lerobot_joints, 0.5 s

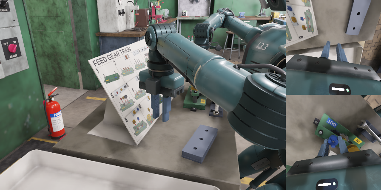R joints 119 53 -107 134 -74 83 31, 314 -178 946, 1 0 -100, -72 69 0, 30. L joints 108 67 -91 117 -76 101 -60, 380 289 987, -1 0 -100, -93 37 0, 22. Torso joints 318. Base. Camera 260 812 1274, 29 -88 -39, -95 -30 -2
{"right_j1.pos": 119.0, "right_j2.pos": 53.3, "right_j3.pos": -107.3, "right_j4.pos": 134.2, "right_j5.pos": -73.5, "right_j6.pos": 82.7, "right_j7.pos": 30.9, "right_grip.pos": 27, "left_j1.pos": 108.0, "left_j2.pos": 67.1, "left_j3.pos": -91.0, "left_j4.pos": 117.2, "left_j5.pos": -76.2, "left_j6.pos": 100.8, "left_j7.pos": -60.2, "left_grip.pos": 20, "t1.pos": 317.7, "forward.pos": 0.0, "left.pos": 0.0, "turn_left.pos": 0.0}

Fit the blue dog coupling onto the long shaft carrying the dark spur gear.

{"right_j1.pos": 116.7, "right_j2.pos": 53.1, "right_j3.pos": -108.8, "right_j4.pos": 134.6, "right_j5.pos": -76.7, "right_j6.pos": 81.0, "right_j7.pos": 31.4, "right_grip.pos": 0, "left_j1.pos": 108.0, "left_j2.pos": 66.8, "left_j3.pos": -91.0, "left_j4.pos": 116.9, "left_j5.pos": -76.2, "left_j6.pos": 100.8, "left_j7.pos": -60.2, "left_grip.pos": 20, "t1.pos": 317.2, "forward.pos": 0.1, "left.pos": -0.1, "turn_left.pos": 0.0}
